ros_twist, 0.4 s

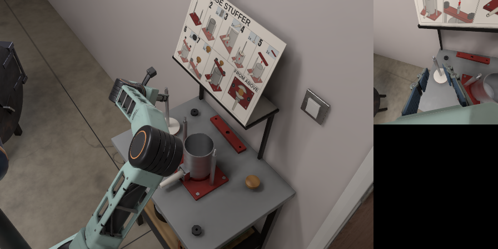R 512 445 265, 61 38 -69, 53 -85 0, 45. Base. Camera 62 -400 1224, 37 53 -76, 83 -56 1

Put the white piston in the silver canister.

twist: {linear: {x: 0.070, y: 0.045, z: -0.083}, angular: {x: 0.01, y: -0.01, z: 0.00}}
gripper: {position: 0.028}
cmd_vel: {linear: {x: 0.000, y: 0.000}, angular: {z: 0.000}}
